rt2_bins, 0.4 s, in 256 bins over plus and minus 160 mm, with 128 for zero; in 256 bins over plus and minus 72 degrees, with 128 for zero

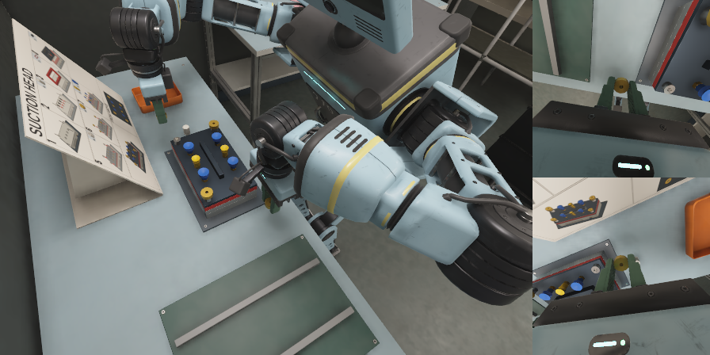R 552 -159 109, 0 -1 -100, -14 -99 1, 23. L 427 175 76, -1 0 -100, 0 -100 0, 23. Base. Camera 627 440 589, -34 -50 -79, -86 50 6

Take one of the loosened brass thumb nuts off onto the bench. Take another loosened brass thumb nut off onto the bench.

0 130 115 76 128 128 141 212 128 130 90 128 128 128 215 128 128 128
